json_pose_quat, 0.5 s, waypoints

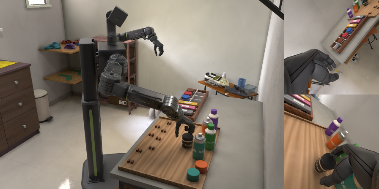R 357 -599 92, 0 0 -100, 97 26 0, 62, tips 13 2 104, 20 77 105, 5 77 105, -8 34 52, -18 34 47. L 429 331 273, 0 0 -100, -71 71 0, 15, tips 13 -25 105, 20 -53 105, 5 -54 105, -9 -34 55, -18 -33 50. Base. Camera -16 -1639 734, 15 92 -37, 99 -16 0
{"right": {"position": [0.357, -0.599, 0.092], "rotation": [0.001, -0.608, -0.794, 0.001], "gripper": 0.062, "thumb": [0.013, 0.002, 0.104], "index": [0.020, 0.077, 0.105], "middle": [0.005, 0.077, 0.105], "ring": [-0.008, 0.034, 0.052], "little": [-0.018, 0.034, 0.047]}, "left": {"position": [0.429, 0.331, 0.273], "rotation": [0.000, -0.384, 0.923, -0.002], "gripper": 0.015, "thumb": [0.013, -0.025, 0.105], "index": [0.020, -0.053, 0.105], "middle": [0.005, -0.054, 0.105], "ring": [-0.009, -0.034, 0.055], "little": [-0.018, -0.033, 0.050]}, "base": [0.000, 0.000, 0.000]}

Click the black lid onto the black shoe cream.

{"right": {"position": [0.342, -0.602, 0.069], "rotation": [0.002, -0.608, -0.794, 0.001], "ring": [-0.008, 0.034, 0.055], "little": [-0.019, 0.034, 0.049]}, "left": {"position": [0.428, 0.333, 0.273], "rotation": [0.000, -0.384, 0.923, -0.003], "thumb": [0.012, -0.025, 0.104]}}
